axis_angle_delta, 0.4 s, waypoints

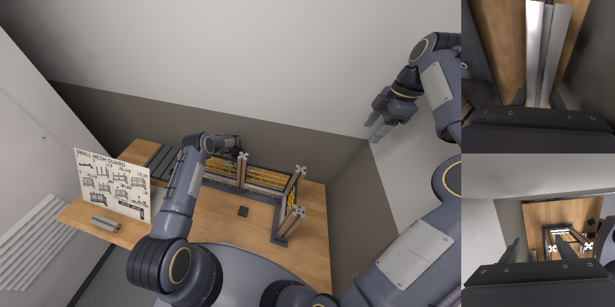R 566 -280 492, 0 0 -100, -100 0 0, 70. L 638 138 18, 0 -28 -96, 100 1 0, 40. Base. Camera 49 23 839, 63 20 -75, 31 -95 0

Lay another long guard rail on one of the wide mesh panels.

right position: 0.0 0.0 0.0
left position: -0.5 -1.8 6.4; gripper: 0.0
base: 0.0 0.0 0.0
